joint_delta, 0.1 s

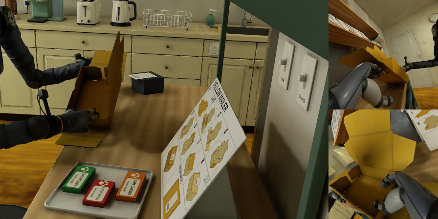R joints 2 39 -16 111 101 -33 15, 478 -110 924, -3 97 -23, 100 5 9, 42, tips 23 20 124, 23 77 125, 7 78 125, -10 41 65, -22 39 58. L joints 12 26 6 96 115 -84 -49, 455 176 959, -8 -84 -54, -38 52 -76, 66, tips 15 -6 124, 21 -87 125, 4 -87 125, -12 -88 122, -28 -90 109. Torso joints 677. Base. Camera 752 -1356 1425, 1 94 -35, 100 1 5

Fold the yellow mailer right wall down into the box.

R500491495491500498492503t493497500i501500500m499499500r500500499l500500499 L514503497473504492502501t500500500i500500500m500500500r500500500l500500500 B500500500
